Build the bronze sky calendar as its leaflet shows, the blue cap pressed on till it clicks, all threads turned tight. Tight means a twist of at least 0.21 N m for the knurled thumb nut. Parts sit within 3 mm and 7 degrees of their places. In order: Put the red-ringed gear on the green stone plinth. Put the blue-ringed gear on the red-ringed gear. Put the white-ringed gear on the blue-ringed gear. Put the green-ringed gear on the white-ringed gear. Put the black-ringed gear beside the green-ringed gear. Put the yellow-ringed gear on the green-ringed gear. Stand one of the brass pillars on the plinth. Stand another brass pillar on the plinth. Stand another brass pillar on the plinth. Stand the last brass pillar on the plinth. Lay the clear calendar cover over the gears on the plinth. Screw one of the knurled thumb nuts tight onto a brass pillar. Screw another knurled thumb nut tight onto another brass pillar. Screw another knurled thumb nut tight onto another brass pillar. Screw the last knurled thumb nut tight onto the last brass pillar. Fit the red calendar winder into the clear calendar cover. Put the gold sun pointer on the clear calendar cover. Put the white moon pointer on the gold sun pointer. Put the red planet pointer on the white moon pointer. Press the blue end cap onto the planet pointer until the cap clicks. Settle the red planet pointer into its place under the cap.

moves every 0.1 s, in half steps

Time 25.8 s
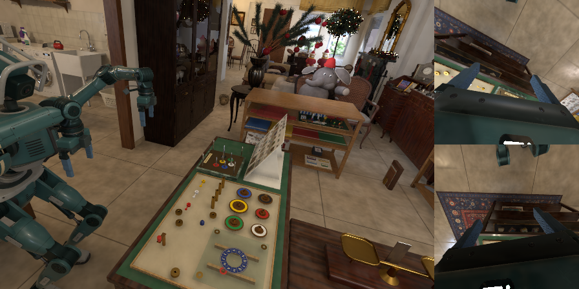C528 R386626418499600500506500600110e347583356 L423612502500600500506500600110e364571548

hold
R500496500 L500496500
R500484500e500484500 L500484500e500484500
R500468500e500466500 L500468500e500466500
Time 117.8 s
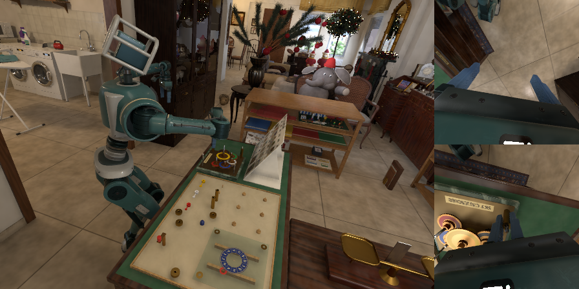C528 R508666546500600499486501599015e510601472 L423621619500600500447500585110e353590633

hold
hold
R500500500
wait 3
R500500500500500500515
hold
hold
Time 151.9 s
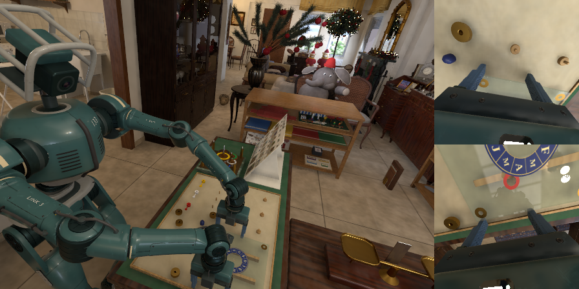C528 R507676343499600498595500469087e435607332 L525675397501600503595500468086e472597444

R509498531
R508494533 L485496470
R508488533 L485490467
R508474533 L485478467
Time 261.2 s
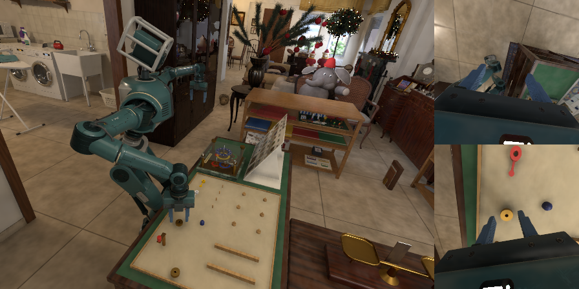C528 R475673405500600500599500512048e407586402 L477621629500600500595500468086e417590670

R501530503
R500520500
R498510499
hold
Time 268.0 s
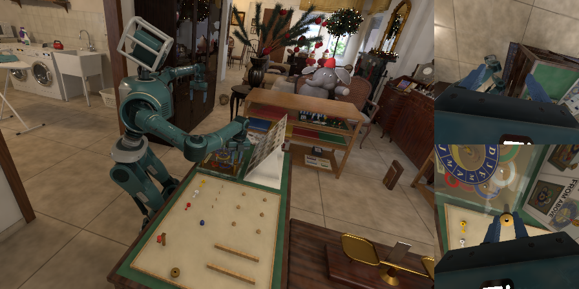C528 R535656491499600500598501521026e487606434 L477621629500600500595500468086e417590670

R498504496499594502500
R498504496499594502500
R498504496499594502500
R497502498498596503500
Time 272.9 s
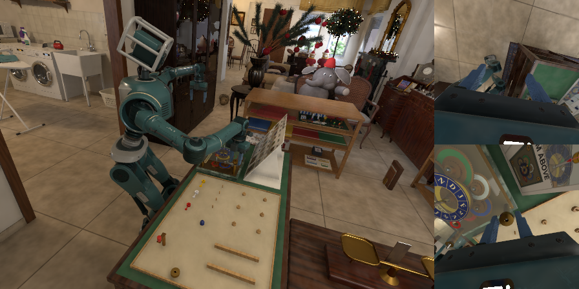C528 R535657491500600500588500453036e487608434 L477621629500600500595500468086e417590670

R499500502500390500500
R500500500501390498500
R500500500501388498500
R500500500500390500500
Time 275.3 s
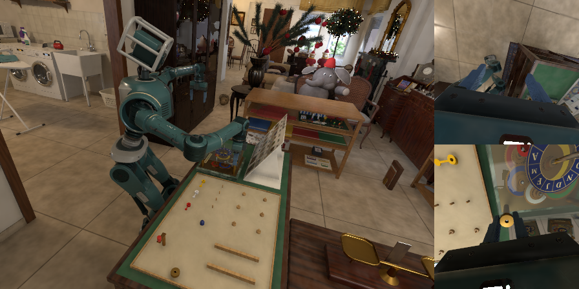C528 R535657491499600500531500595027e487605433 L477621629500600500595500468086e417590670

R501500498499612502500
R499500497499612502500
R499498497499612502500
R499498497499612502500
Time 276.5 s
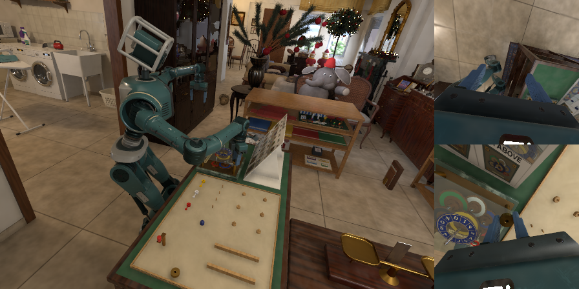C528 R536657491500600500528500404027e487610434 L477622629500600500595500468086e417590670

R495498497500610504500
R494498499500612504500
R496498500501610503500
R496498500501610503500
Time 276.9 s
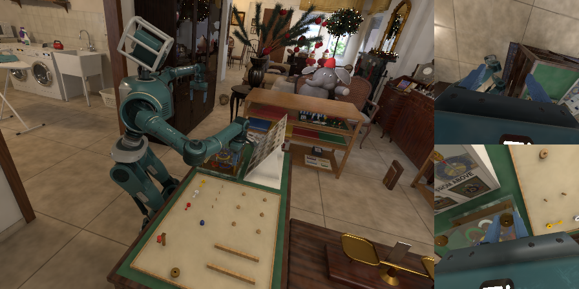C528 R536657491500600500447500415027e486612435 L477621629500600500595500468086e417590670

R496498500501612503500e500502500
R496498500501610503500
R496498500501610503500
R497498501501612503500
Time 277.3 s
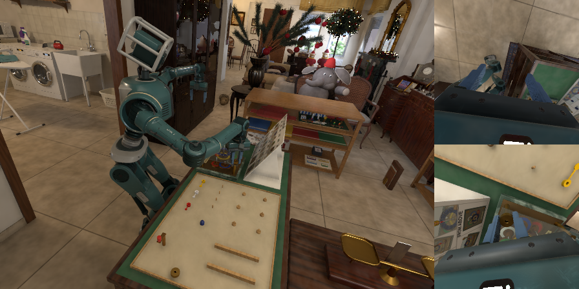C528 R536657491500600500404500474027e486613435 L477622629500600500595500468086e417590670

R497498501500610504500
R497498501501578503500
R497498501501534503500
hold
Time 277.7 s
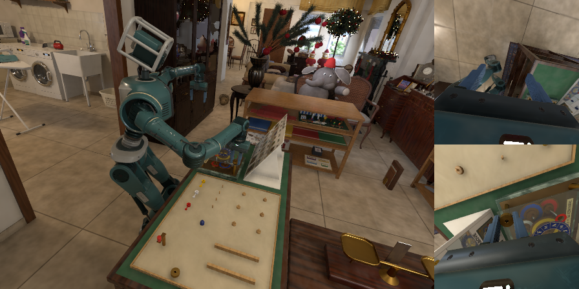C528 R535657491499600500408499539027e486615435 L477621629500600500595500468086e417590670

hold
R500498500502498501510
R500498500502498501509
R500498500499500502500
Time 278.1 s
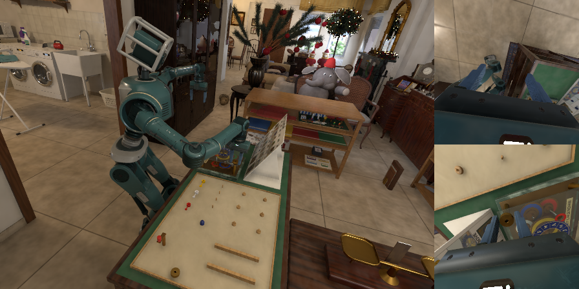C528 R535657491499600501408499539036e486615435 L477621629500600500595500468086e418590670

R500500500
R499502502500486500500
R500500500500444500500
R500500500500406500500
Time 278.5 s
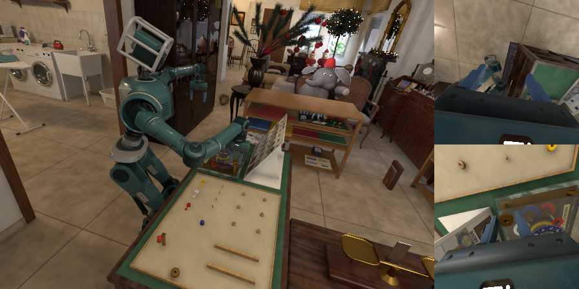C528 R535657491499600500402499521036e486614436 L477621629500600500595500468086e417590670

R500500500501392498500
R500500500501390498500
R498500499500388500500
R500500500500388500500
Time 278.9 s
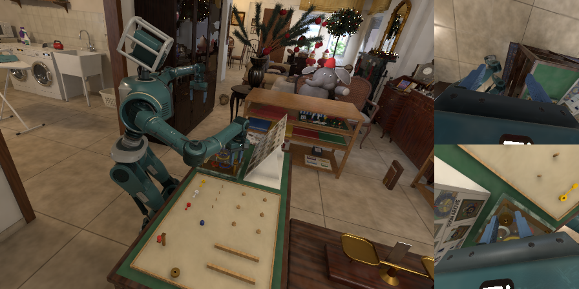C528 R535657491498600500419499442036e487612435 L477621629500600500595500468086e417590670

R500500500499390497500
R500500500499390497500
R500500500500390500500
R500500500500390500500
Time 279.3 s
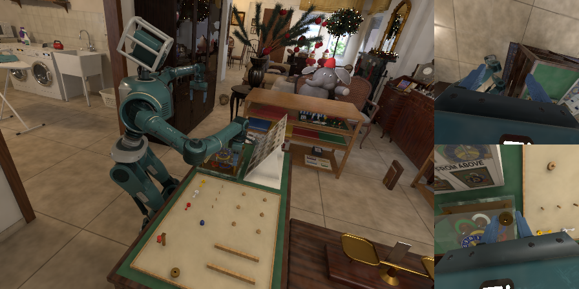C528 R535657491499600499490499401036e487610435 L477621629500600500595500468086e417590670

R502498501501390498500
R500498500501390498500
R500500500500388500500
R500500500500388500500
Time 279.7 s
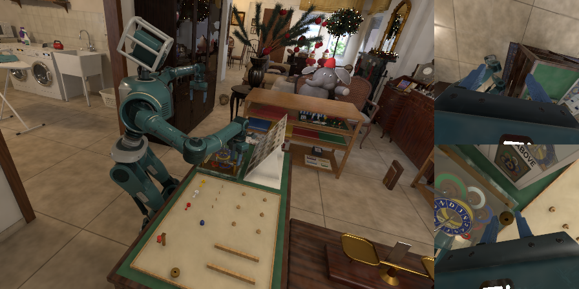C528 R535657491499600500567500426036e487608434 L477621629500600500595500468086e417590670

R500500500501388498500
R500500500501390498500
R500500500501390498500
R500500500498388499500
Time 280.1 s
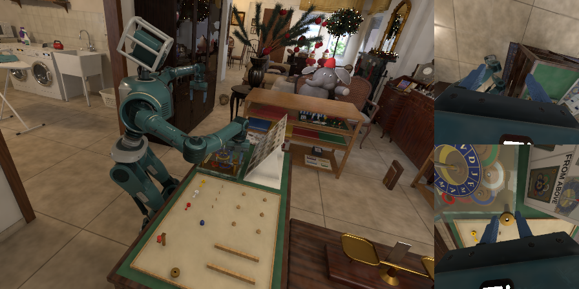C528 R535657491500600501600500502036e487607433 L477621629500600500595500468086e417590670

R500500500498388499500
R500500500500390500500
R500500500501390498500
R500500500501390498500
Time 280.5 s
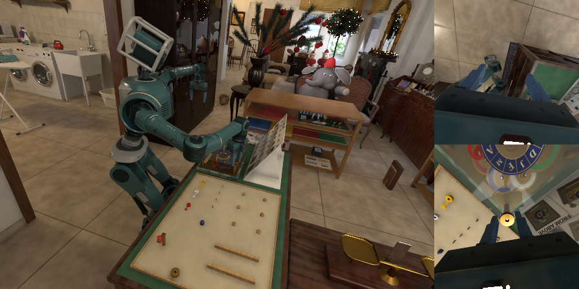C528 R535657491500600501565500576036e487606433 L477621629500600500595500468086e417590670

R500500500500388500500
R500500500500388500500
R500500500498390499500
R500500500499404497500
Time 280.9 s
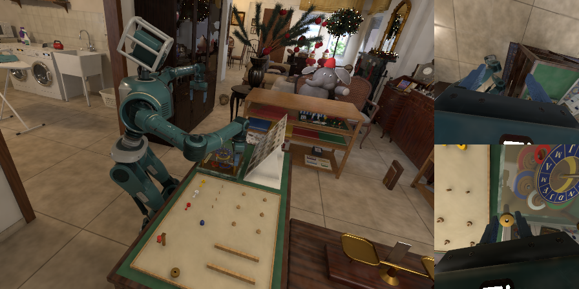C528 R535657491499600501487499599036e487605433 L477621629500600500595500468086e417590670

R500500500500444500500
R500500500
R500500500500498500500
R500500500
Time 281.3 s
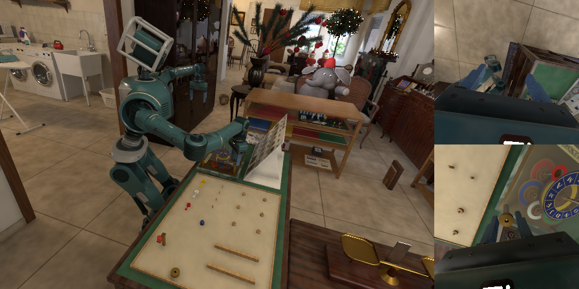C528 R535657491499600501462499593036e487605433 L477621629500600500595500468086e417590670

R500500500500500500464
hold
hold
hold
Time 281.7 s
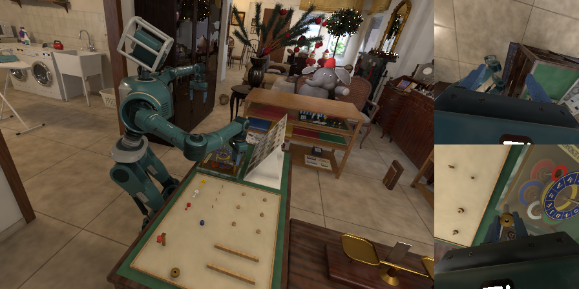C528 R535657491499600501462499593027e487605433 L477621629500600500595500468086e417590670

R500500500500514500500
R500500500500558500500e502496501
R500500500499596502500
R500500500499608502500
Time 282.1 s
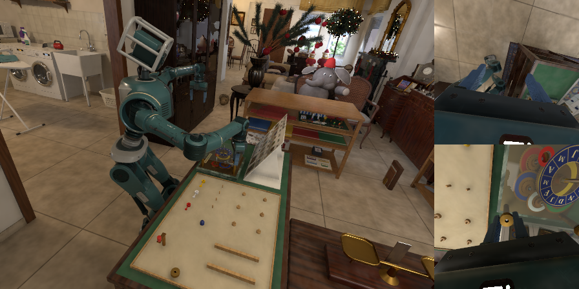C528 R535657491499600500501500600026e487604433 L477621629500600500595500468086e417590670

R500500500499610502500
R500500500499610502500
R499500497501612503500
R499500497501612503500
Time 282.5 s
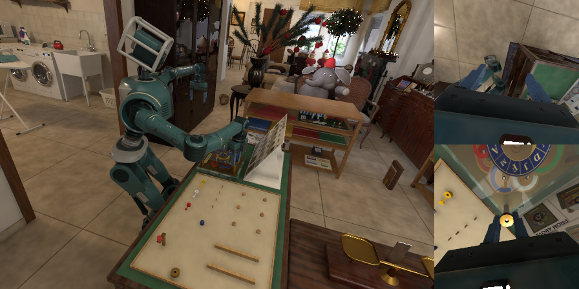C528 R535657491499600501575500566026e487606433 L477621629500600500595500468086e417590670

R499500497499612502500
R499500497499612502500
R499500497498610503500
R498500496500610504500
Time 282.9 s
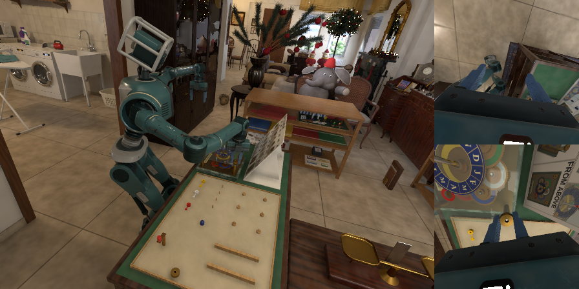C528 R535657491500600500599500488026e487607434 L477621629500600500595500468086e417590670

R498500496501612503500
R498500496500612504500
R497500498500612504500
R497500498500610504500
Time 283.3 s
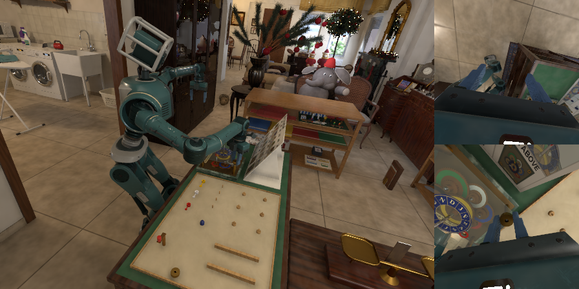C528 R536657491500600500556500417026e487609434 L477622629500600500595500468086e417590670

R497500498500612504500e500500500
R497500498501612503500
R497500498501610503500
R496500500501610503500
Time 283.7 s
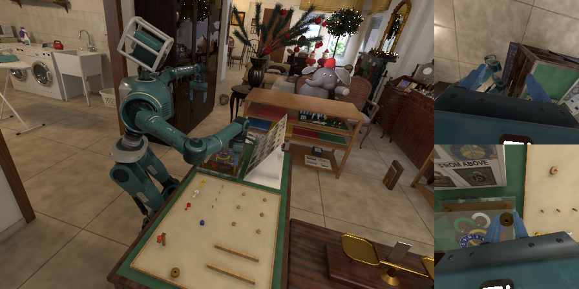C528 R536657491500600500475500403026e487610434 L477622629500600500595500468086e418590670

R496500500501610503500
R496500500501610503500
R496498500501610503500
R496498500501612503500
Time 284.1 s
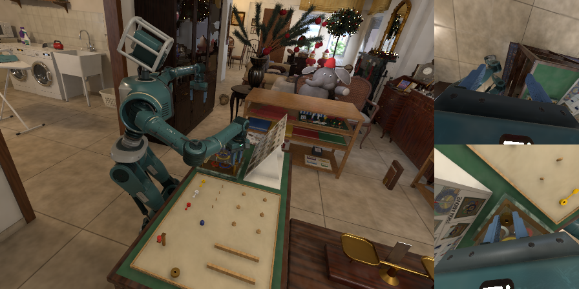C528 R536657491500600500411500454026e486612435 L477621629500600500595500468086e418590670

R497498501501610503500
R497498501502610504500
R497498501502598504500
R497498501501556503500
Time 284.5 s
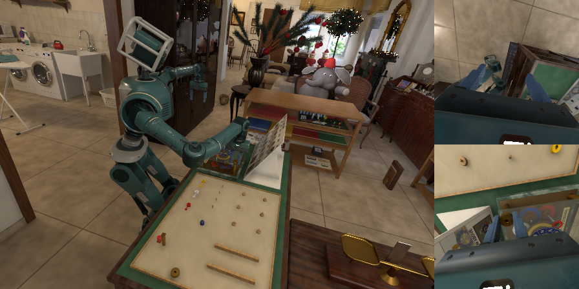C528 R535657491500600501405500532026e486614435 L477621629500600500595500468086e418590670

hold
hold
R498498499501500503510
hold
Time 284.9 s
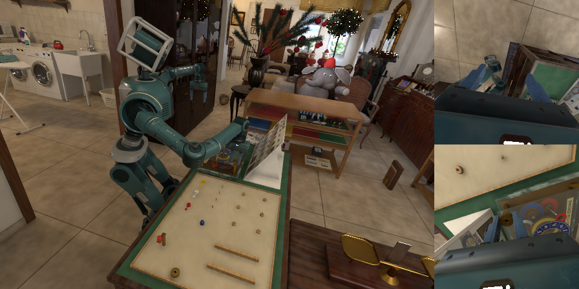C528 R535657491499600501408499539030e486614435 L477621629500600500595500468086e418590670

hold
hold
R500502500500498500500
R500500500500466500500
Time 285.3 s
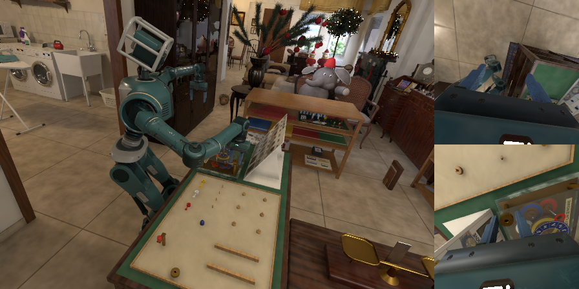C528 R535657491499600501408499539036e486614435 L477621629500600500595500468086e418590670

R500500500498422499500
R500500500499396497500
R500500500499390497500
R500500500498388499500
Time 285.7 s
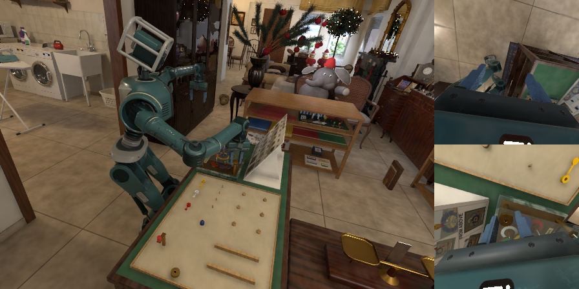C528 R535657491499600500405499469036e486612435 L477621629500600500595500468086e418590670

R502500501498390499500
R502500501499390497500
R500500500501390498500
R500500500500390500500
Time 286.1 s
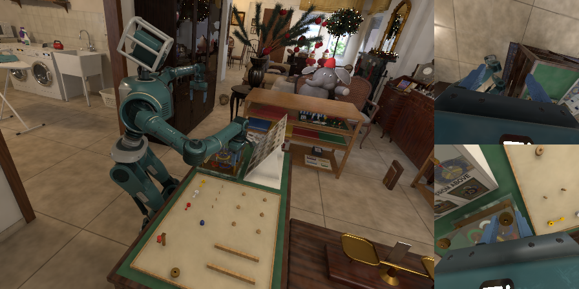C528 R535657491500600500459500409036e486611434 L477621629500600500595500468086e418590670

R500500500498388499500
R500500500499388497500
R500500500499390497500
R500500500498390499500
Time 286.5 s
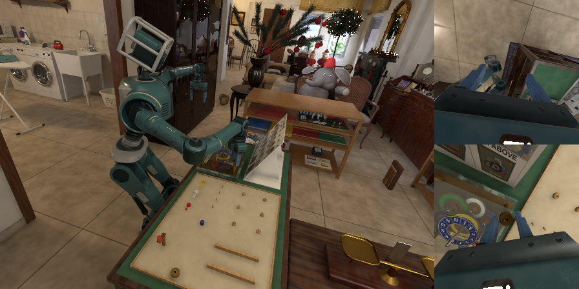C528 R535657491501600500542499409036e486609434 L477621629500600500595500468086e418590670

R500498500498390499500
R500500500501390498500
R500500500501390498500
R500500500498390499500
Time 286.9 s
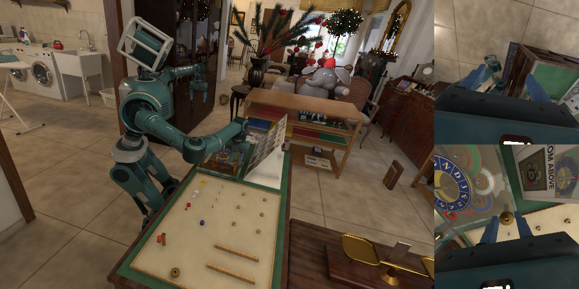C528 R535657491501600501596499471036e486607433 L477621629500600500595500468086e418590670

R501500503498390499500
R501500503500390500500
R500500500501390498500
R498500499499390497500e499484495
